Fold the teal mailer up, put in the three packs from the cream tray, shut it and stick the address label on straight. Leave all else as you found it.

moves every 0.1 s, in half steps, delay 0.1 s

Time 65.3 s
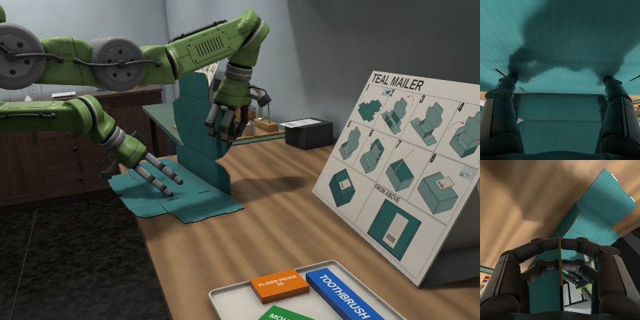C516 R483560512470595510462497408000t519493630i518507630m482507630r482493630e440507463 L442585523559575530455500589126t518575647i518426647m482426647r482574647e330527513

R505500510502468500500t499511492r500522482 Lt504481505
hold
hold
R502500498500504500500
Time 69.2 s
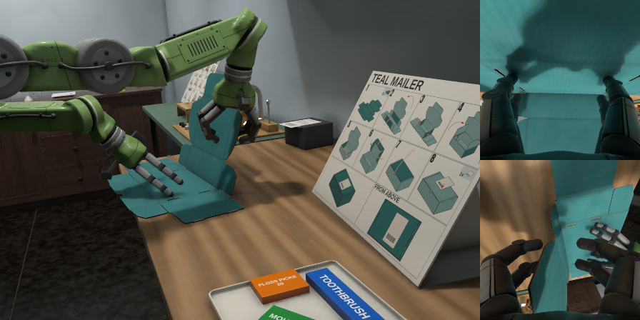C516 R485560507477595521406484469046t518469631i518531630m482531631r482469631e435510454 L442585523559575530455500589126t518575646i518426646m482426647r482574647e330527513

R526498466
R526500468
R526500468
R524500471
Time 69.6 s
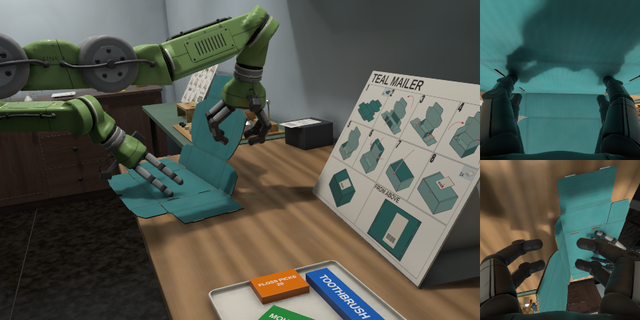C516 R491559499476595521406484469046t518469631i518531630m482531631r482469631e439508451 L442585523559575530455500589126t518575646i518426646m482426647r482574647e330527513

R517500483
R506500496
hold
hold
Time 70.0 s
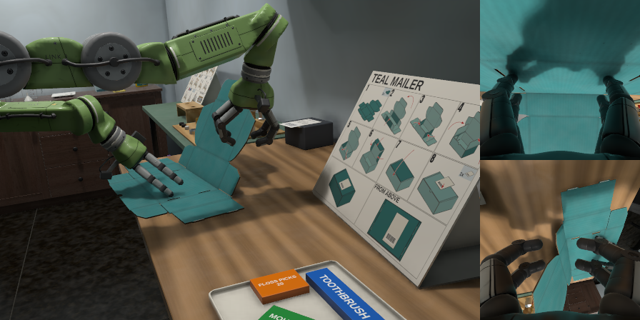C516 R494559496476595521406484469046t518469631i518531630m482531631r482469631e440508450 L442585523559575530455500589126t518575646i518426646m482426647r482574647e330527513

Li500524507
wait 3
R500502502
hold
hold
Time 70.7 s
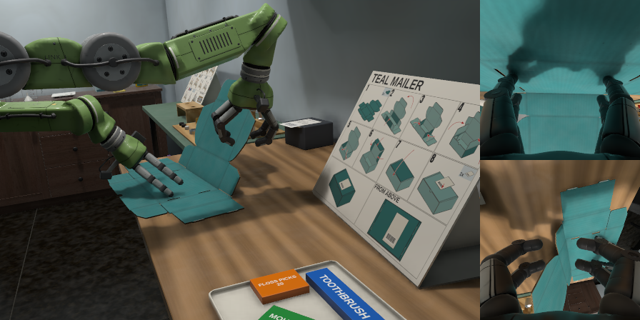C516 R493559496477595521406484469046t518469631i518531630m482531631r482469631e439508450 L442585523559575530455500589126t518575646i518426647m482426647r482574647e330527513

hold
R455512493500494500500 L492498502
R407524485500488498500 L496468506498500504500i500525506
R385528483500484498500 L519466525493500510500i500516503
R381524481500484498500 L535478546489498521500t498508499i500489497
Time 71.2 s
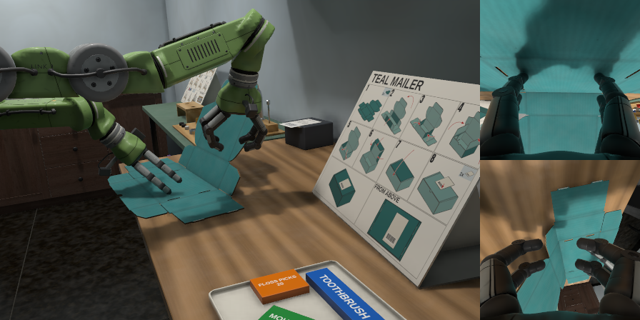C516 R484562494477595520408485465046t518469631i518531630m482531631r482469631e430513447 L442583524557576530455499589097t522558651i518445652m482426647r482574647e329526513

R381526483500486496500 L533492556486498527500t496516496i500479495
R383530491498486494500 L527498557486500529500t496517496i500479495
R384532505495490486500 L517500557486500529500t497510497i500488496
R385532521495496476500 L507504556486500527500t499505498
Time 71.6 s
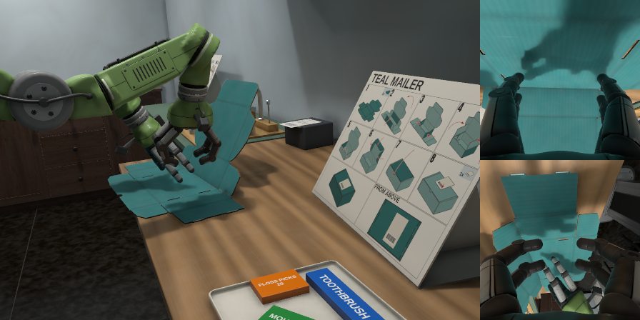C516 R456568491481597517411491454046t518469631i518531630m482531631r482469631e402524437 L449581536540589521455500589126t519571648i518429648m482426647r482574647e350522513

R384532533494500468500 L503512552486500527500
R388532539494502462500 L501518544489500525500
R402536538496504460500 L500510526493500514500
R420542533502504460500
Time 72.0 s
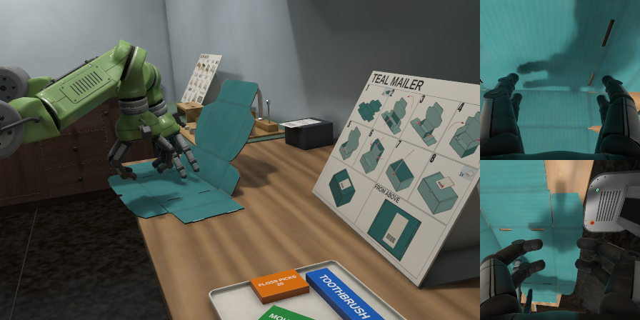C516 R435574497504599512411509455046t518469631i518531630m482531631r482469631e389530429 L449583546523596512455500589126t518574647i518427647m482426647r482574647e361520517

R449552523510502459500
R477552513514500463500 L498500498
R492534506511500479500
R498512502506500494500
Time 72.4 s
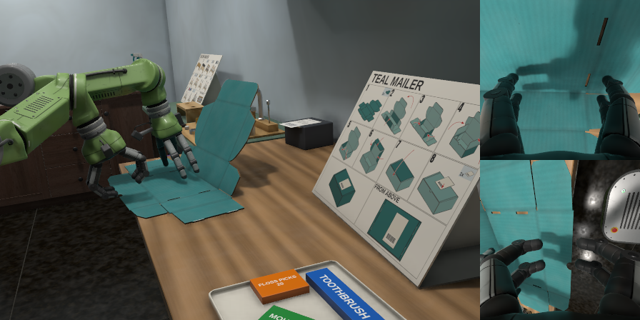C516 R424585503536592517418539458046t518469631i518531630m482531631r482469631e385537418 L449584547522597511455500589126t519574646i518426647m482426647r482574647e362520518

hold
hold
hold
hold
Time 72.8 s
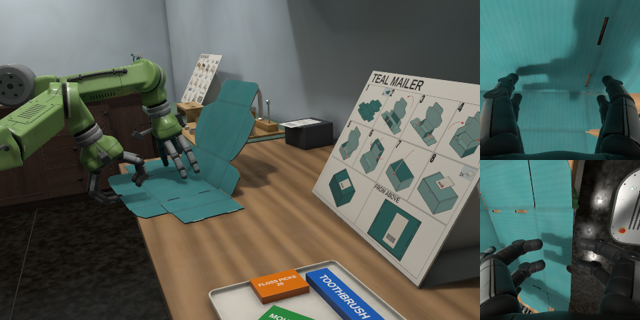C516 R424586504536591518419541459046t518469631i518531630m482531631r482469631e385537417 L449584547521597511455500589126t519574646i518426647m482426647r482574647e362520518

R498498496
R496498496 L498498498
R496498498
R498498498
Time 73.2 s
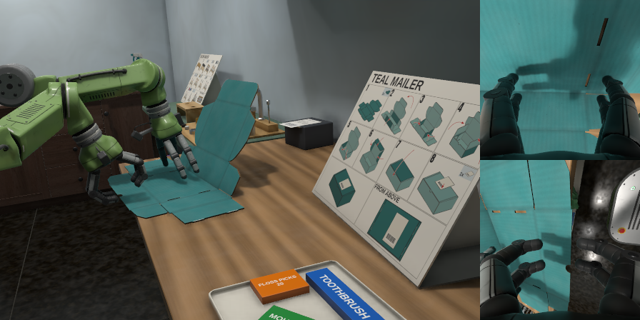C516 R423585503536591518418541459046t518469631i518531630m482531631r482469631e384537417 L449584547522597511455500589126t519574646i518426647m482426647r482574647e362520518

hold
hold
R498518502504498492500 L498514498
R498538506507498486500 L498528498
R504538508507500488500 L498532500
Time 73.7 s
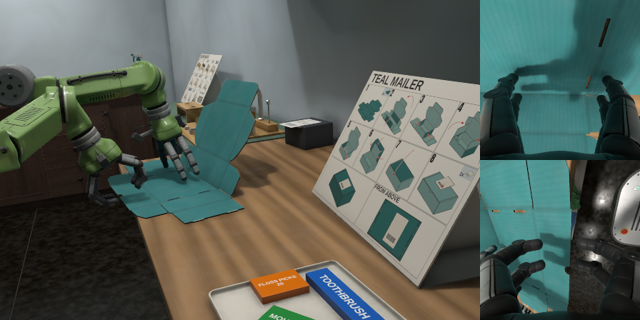C516 R423589504541589521421546459046t518469631i518531630m482531631r482469631e384538415 L449587547521597511455500589126t519574646i518426647m482426647r482574647e362521518

R511526509506500492500 L500526500
R519512511 L496528500t500498501
R525500515 L496528500
R521486511
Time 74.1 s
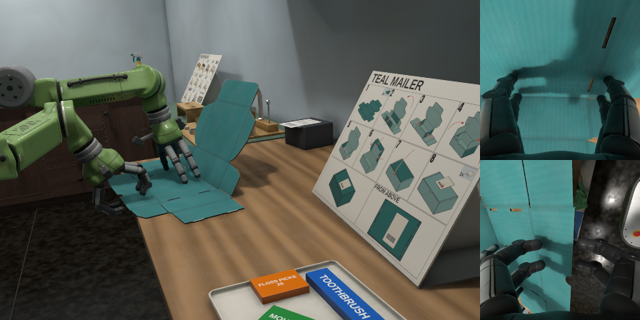C516 R427592506544587523423550460046t518469631i518531630m482531631r482469631e385539417 L449587547522597511454500589126t519576646i518425646m482426647r482574647e363521518

R510470505 Lt500497502
R510454505500500498500 Lt499496502
R517442511502500496500i500499500
R525440517505500488500 Lt499496501
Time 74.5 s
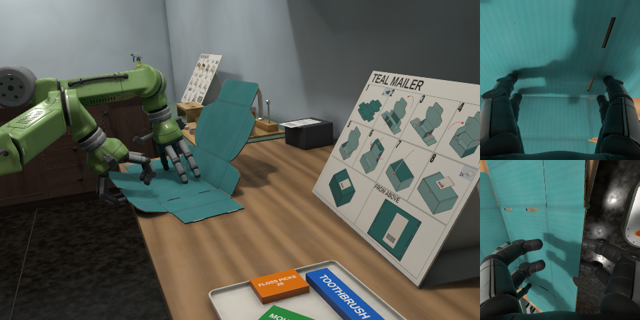C516 R430583507546586524424551461049t518469631i518534631m482533631r482469631e385538418 L450587547521597511454500589126t518576646i518425646m482426647r482574647e363521518

R535446518511502479500i500496499m500497499 Lt500495501
R545458523513502477500 Li500502501
R553474523511500479500i500495499m500495498 Lt500495502
R563492514513500483500i500495499
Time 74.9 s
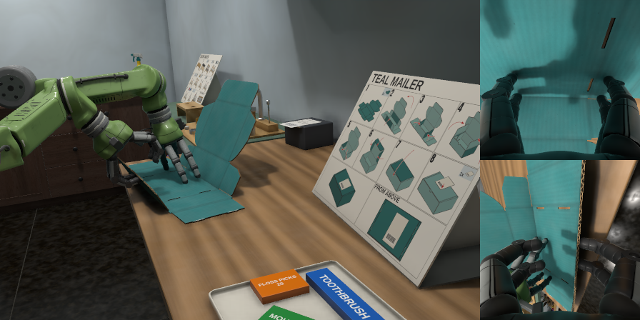C516 R439574512558575530433566466048t518469631i518533631m482533631r482469631e385538419 L450587547522597511454500589126t518576646i518425646m482426647r482574647e363521518

R566508504517500487500m500495499 Lt500494503
R562520496518500495500i500496499 Li500503502
R554526493516500503500i500496500
R540528494512500507500m500500501 Lt500494502
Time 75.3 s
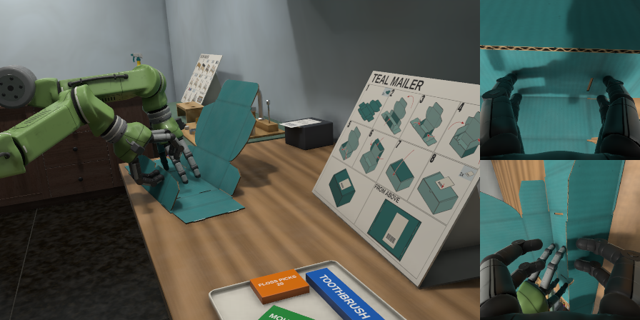C516 R450575512562569538436572474045t518469631i518529629m482529630r482469631e384540418 L450587547522597511454500589126t518575646i518425646m482426647r482574647e363521518

R526522496506500508500i500499502m500502501 Li500504502
R501502490498498506500i500501502 Lt500493502
R479484481494498506500i500503504m500502500
R463482478490498507500i500504503
